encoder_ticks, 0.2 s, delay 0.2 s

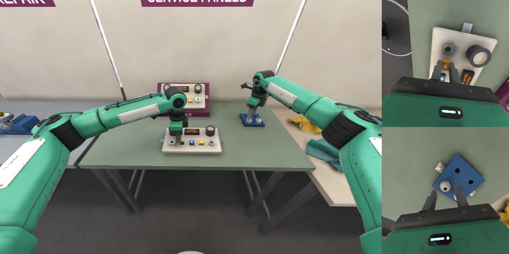R joints 88 32 -84 53 -95 92 -27, 778 -342 64, 0 -1 -100, 73 -68 1, 45. L joints 83 24 -81 94 84 -97 -21, 594 56 61, -1 0 -100, 100 -1 -1, 19. Torso joints 573. Base. Head 0 40. Camera 142 -1 513, 76 0 -65, 0 -100 0
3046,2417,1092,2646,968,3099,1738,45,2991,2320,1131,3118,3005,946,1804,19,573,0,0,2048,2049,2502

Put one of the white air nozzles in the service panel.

3021,2416,1089,2646,961,3072,1739,45,2980,2302,1128,3106,2994,958,1810,0,573,0,0,2048,2047,2502
